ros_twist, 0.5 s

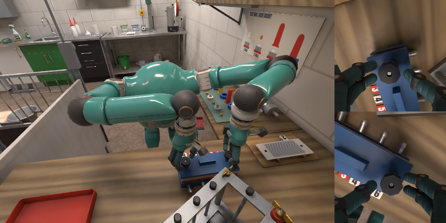R 485 37 101, 0 3 -100, 51 -86 -2, 42, tips 0 -30 145, 12 29 147, -12 29 147. L 490 196 102, -2 0 -100, 95 -32 -2, 42, tips 0 30 145, 12 -29 147, -12 -29 147. Base. Camera 797 -46 552, -80 8 -60, 13 99 -5

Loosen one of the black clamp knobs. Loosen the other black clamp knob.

right_twist: {linear: {x: 0.004, y: -0.001, z: 0.000}, angular: {x: 0.01, y: 0.03, z: -2.24}}
right_gripper: {position: 0.042}
right_thumb: {thumb_x: 0.000, thumb_y: 0.000, thumb_z: 0.000}
right_index: {index_x: 0.000, index_y: 0.000, index_z: 0.000}
right_middle: {middle_x: 0.000, middle_y: 0.000, middle_z: 0.000}
left_twist: {linear: {x: -0.002, y: -0.004, z: 0.001}, angular: {x: -0.01, y: -0.01, z: -2.22}}
left_gripper: {position: 0.042}
left_thumb: {thumb_x: 0.000, thumb_y: 0.000, thumb_z: 0.000}
left_index: {index_x: 0.000, index_y: 0.000, index_z: 0.000}
left_middle: {middle_x: 0.000, middle_y: 0.000, middle_z: 0.000}
cmd_vel: {linear: {x: 0.000, y: 0.000}, angular: {z: 0.000}}
